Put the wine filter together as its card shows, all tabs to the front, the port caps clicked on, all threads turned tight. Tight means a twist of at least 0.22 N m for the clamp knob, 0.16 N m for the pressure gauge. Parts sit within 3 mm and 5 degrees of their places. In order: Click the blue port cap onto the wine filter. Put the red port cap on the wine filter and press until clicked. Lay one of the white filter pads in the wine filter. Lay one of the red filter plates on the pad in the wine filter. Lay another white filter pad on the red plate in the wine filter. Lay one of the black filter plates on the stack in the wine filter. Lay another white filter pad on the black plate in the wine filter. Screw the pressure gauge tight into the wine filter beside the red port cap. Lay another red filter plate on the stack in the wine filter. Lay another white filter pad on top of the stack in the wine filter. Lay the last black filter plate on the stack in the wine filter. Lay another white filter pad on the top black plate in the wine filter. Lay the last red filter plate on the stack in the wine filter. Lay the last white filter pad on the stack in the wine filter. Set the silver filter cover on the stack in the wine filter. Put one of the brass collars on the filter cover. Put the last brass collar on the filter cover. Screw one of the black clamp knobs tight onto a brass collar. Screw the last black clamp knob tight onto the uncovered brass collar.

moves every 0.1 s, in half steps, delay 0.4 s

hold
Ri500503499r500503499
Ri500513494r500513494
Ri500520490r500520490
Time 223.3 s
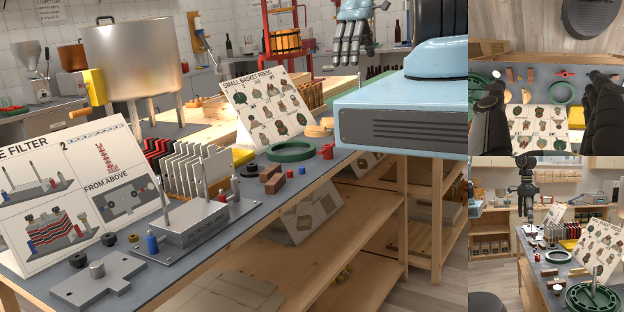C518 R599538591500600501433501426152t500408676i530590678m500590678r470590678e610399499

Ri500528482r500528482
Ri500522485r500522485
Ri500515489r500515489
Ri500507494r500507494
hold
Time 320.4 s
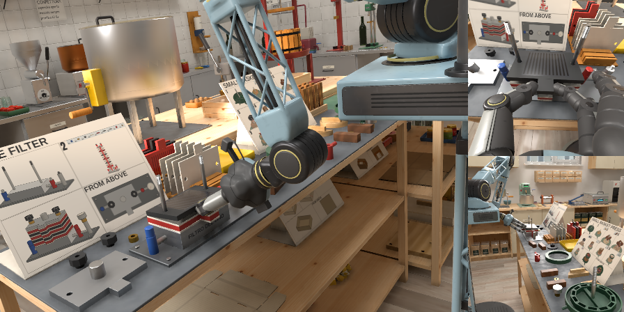C518 R475595471434549557566501576025t500474675i530595676m500522678r470595676e497450455

Rt500506498m500491497
R502500498t500499500m500500501
Rm500501500
R504500499t500499500
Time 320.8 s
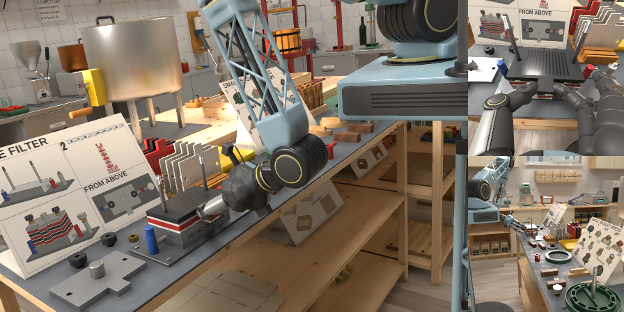C518 R475597471434549557565501576025t500474675i530595676m500522678r470595676e496452455

R505496497m500500499
R507480495t500497500i500502499m500502499r500502499
R507458493t500493500i500511494m500508500r500511495
R502434500497502504500t500489500i500517491m500512500r500516491
R490414508496502509500t500488500i500517490m500513500r500521488
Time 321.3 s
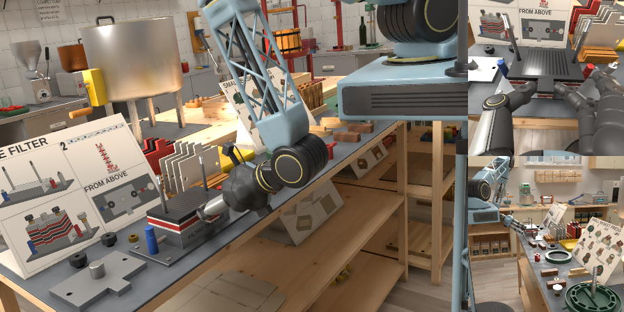C518 R476597470434550557566501576030t500471676i530595676m500525679r470595676e497452455

R477396522495504515500i500515490r500519487
R467384532493504517500t500496500i500513490r500514490
R457384543490504519500i500510492
R447396553486506518500i500507495r500504497
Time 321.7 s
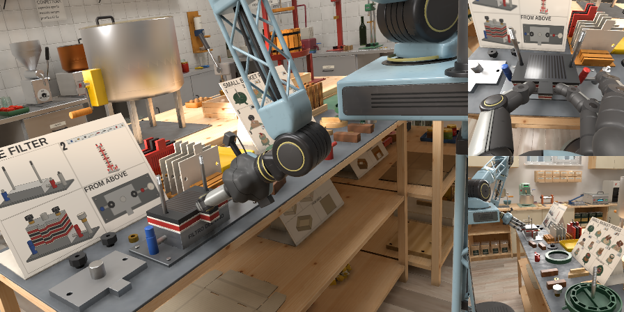C518 R477589469434549556566502575042t500466676i530604671m500531678r470603672e500444456

R434426571479508514500
R424454587472508509500e552438591
R435476596469504502500r500501498e553446585
R450486590468498498500e555452584
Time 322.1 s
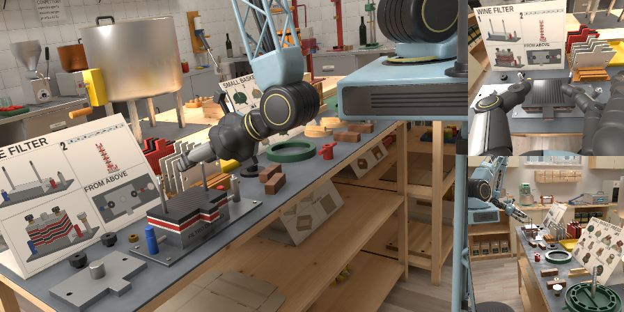C518 R471567475430545556567513573058t500458676i530621660m500540678r470623658e513424467

R464492583469494494500r500503497
R477496577470492488500
R488498573470490484500
R495498568473488483500
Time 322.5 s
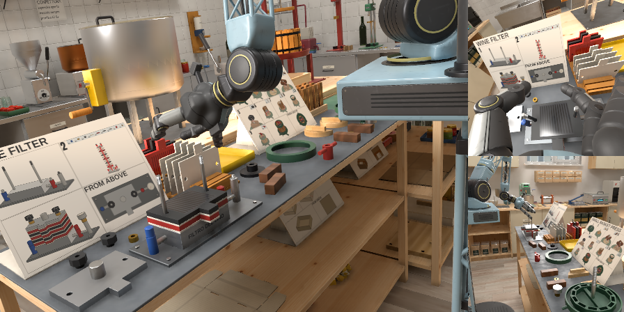C518 R458556489430548552569529567058t500458676i530624657m500540678r470623659e524410484

R499500569473488481500r500504496e556474561
R505504568474486475500e553476555
R514504566473484470500e549482554
R516502564475484469500r500503497
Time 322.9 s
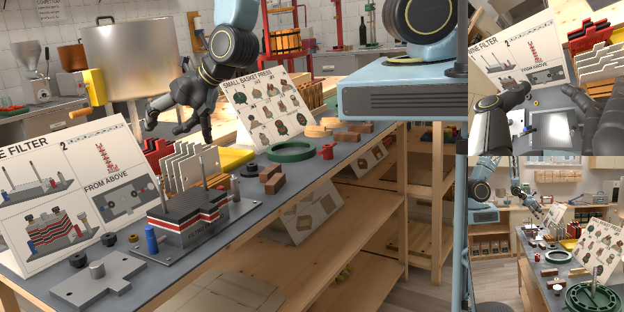C518 R451555507431563536569539561058t500458676i530624657m500540678r470622660e535403501

R518506567476484465500
R517510562477482461500r500503497
R519512559477482459500e491516545
R520514555480482457500e476524540
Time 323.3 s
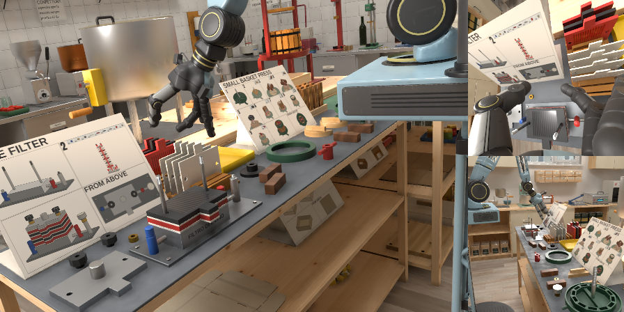C518 R453555520440578517569539560058t500458676i530624657m500540678r470622660e546398512

R521518553480482454500r500503497e458536539
R519528552483480450500
R519536548484478446500
R518544544486478444500r500503497
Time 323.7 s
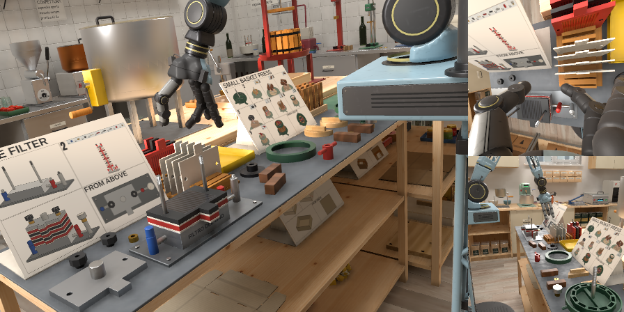C518 R456557531458591500571533562058t500458676i530624657m500540678r470621660e549399522

R513550541490482447500
R506552534492486458500r500503497
R498546522495490475500r500503497
R494530509r500503497
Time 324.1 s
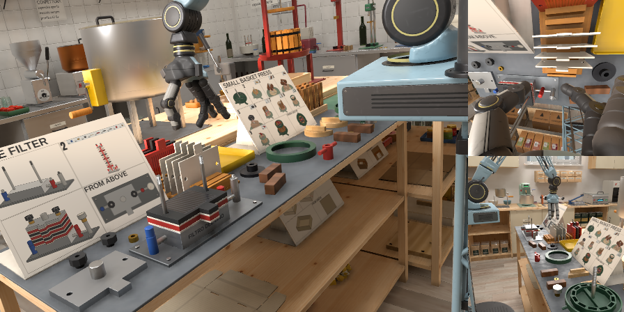C518 R462561542490598484571518568058t500458676i530624657m500540678r470620661e538408530

R496514501r500503497
Rr500503497
hold
R502500502r500505496
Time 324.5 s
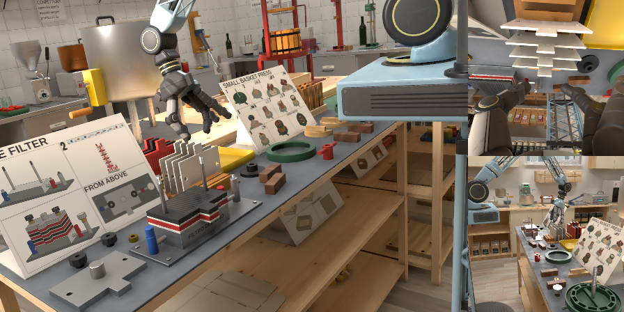C518 R465571550525594477566501575058t500458676i530624657m500540678r470618662e522423536

Rr500506495
hold
Rr500505496
Rr500505496
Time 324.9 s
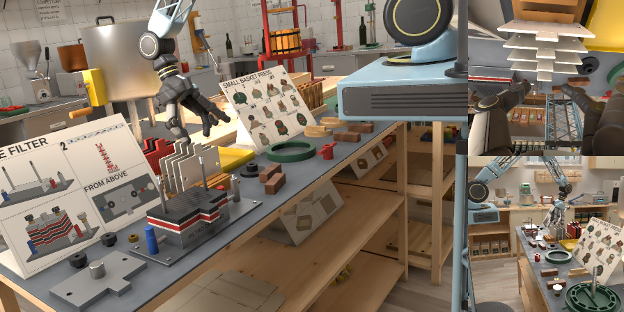C518 R465573551527594477565500576058t500458676i530624657m500540678r470615665e520425536

Rr500505496
Rr500503497
R498506498t500503500m500497500
R497522495t500506500m500494500r500502498
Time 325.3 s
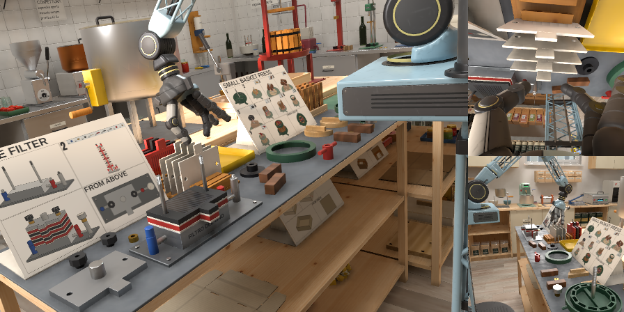C518 R465573551527594477565500576058t500458676i530624657m500540678r470619662e520425536

R495536493502500500500t500509500m500491500
R497538495t500511500m500489500
R498528498t500512500m500488500
R500514500t500512500m500488500
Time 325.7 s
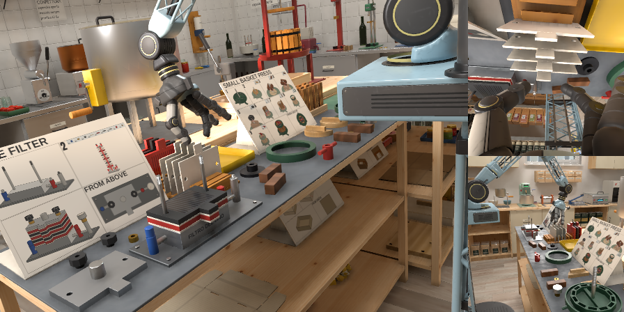C518 R465574551527594477565500576058t500459676i530624657m500540678r470623658e520425536

Rt500502499m500497499
Rt500507498i500497502m500489496r500496503
Rt500515494i500494505m500477490r500493506
Rt500521492i500493506m500468486r500493506
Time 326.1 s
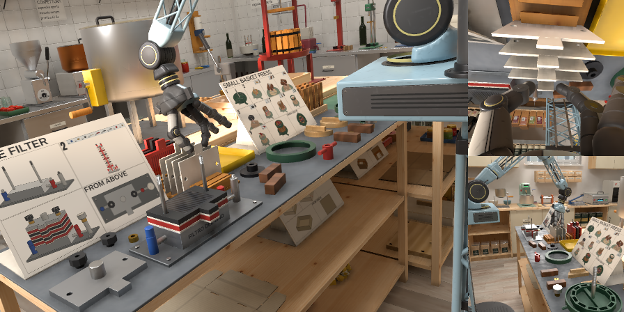C518 R464580550527594478565500576039t500468676i530624657m500530678r470624657e517429537

Ri500492506m500470487r500492506
Rt500521492i500492506m500469487r500492506
Ri500492506r500492506
Ri500492505r500492505
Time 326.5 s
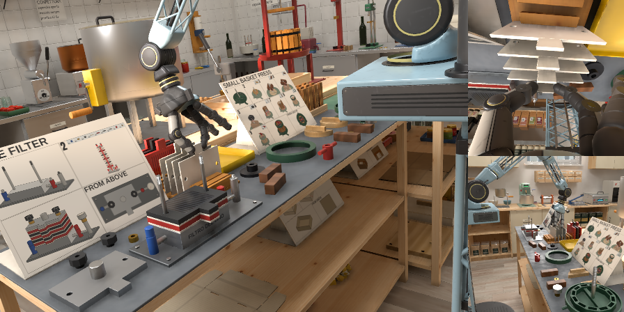C518 R464581550526594478565500576027t500473675i530621660m500523677r470621660e516429537

Ri500492505r500492505
Ri500492505r500492505
Ri500492505r500492505
hold
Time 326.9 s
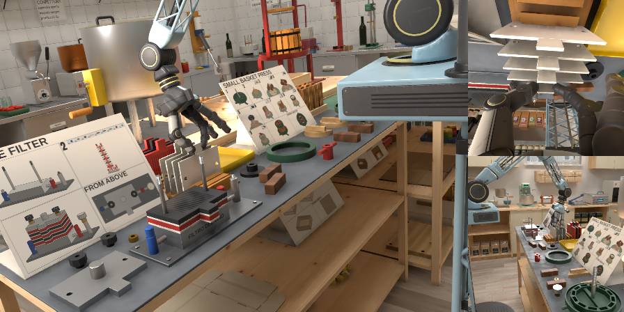C518 R464581550526594478565500576025t500474675i530613667m500523677r470612667e516429537

hold
R500478500
R500454500
R500424500e534458490
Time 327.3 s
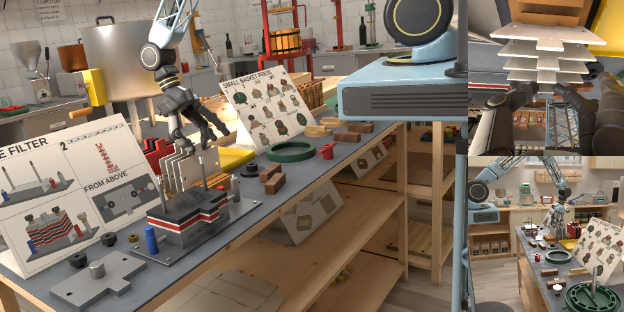C518 R464581550526594478565500576025t500474675i530604672m500523677r470604672e516429537

R500406500
R500386502
R498374498500500502500
R482372486500502512500
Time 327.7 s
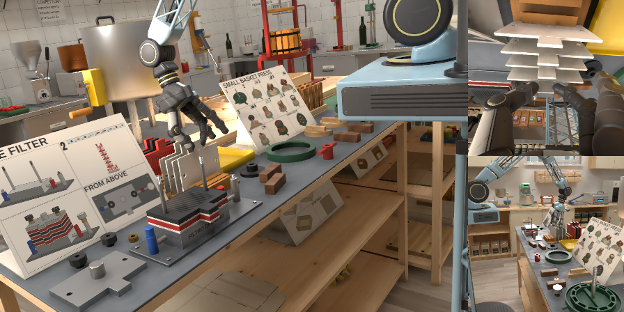C518 R464577550526594478565500576025t500474675i530599675m500523677r470599675e518426536

R464382473502504523500
R438408454505506540500
R417434435506508554500
R405458423507510560500
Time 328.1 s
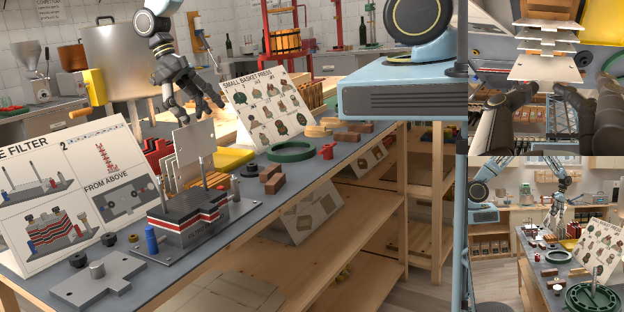C518 R464555550525594478565500576025t500474675i530599675m500523677r470599675e528415531

R403470421505514562500
R407482421505516560500
R413488422504516556500
R427494423504518552500
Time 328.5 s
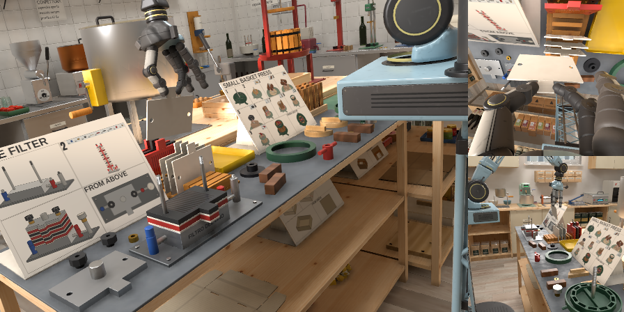C518 R451535541500598481566515574025t500474675i530599675m500523677r470599675e542402522

R441498426505520548500
R453500426506520544500
R470500423509522540500
R491504421511526539500
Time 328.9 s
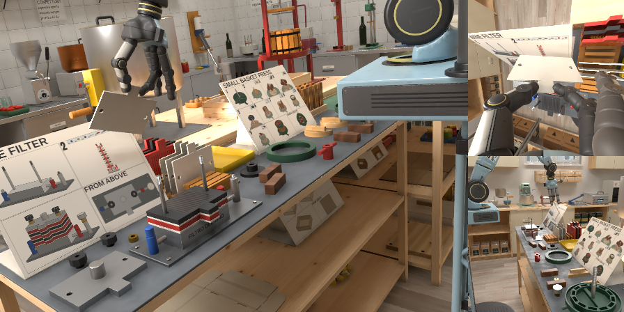C518 R431530525460591487562538569025t500474675i530599675m500523677r470599675e549397516

R506504416513528537500
R522506419516526534500
R540508428518524524500e477504428
R559510438519524518500e481504427
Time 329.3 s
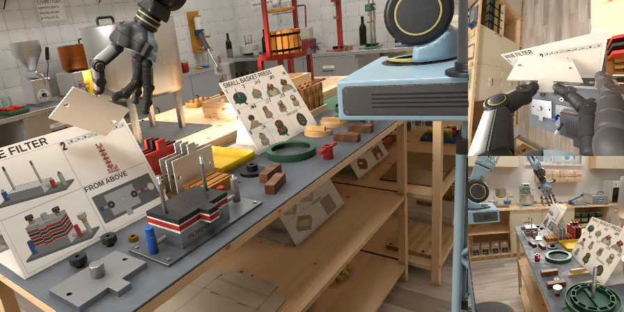C518 R420529511433575498557553563025t500474675i530599675m500523677r470599675e549397514

R575510439522522514500e483506428
R597516441529522510500
R612522444534520504500
R622536448539516499500
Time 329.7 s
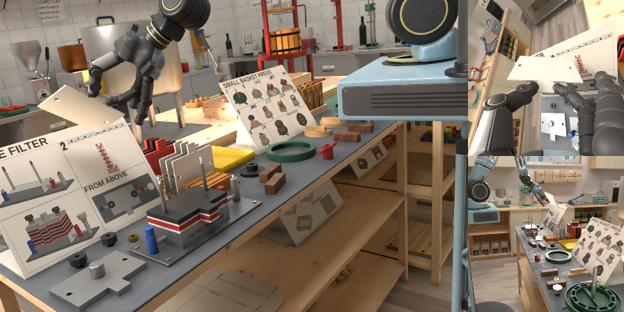C518 R423530495420558518556559559025t500474675i530599675m500523677r470599675e545397503

R614554455542512496500
R594574465542506492500
R577586472541502489500
R567592478539500487500
